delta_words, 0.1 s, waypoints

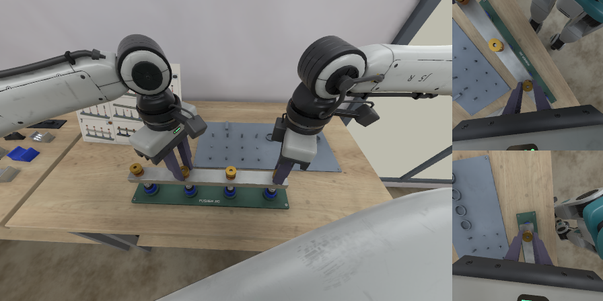R 135 351 219, 1 100 0, -33 0 -95, 27. L -111 352 229, 0 100 0, -49 0 -87, 27. Base. Head -20 50. Camera 480, 0 77 64, 100 0 0

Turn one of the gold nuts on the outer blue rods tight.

R left 1 down 1 away 1 cw 16 close 13 L right 0 cw 16 close 14 B500500500 E501500
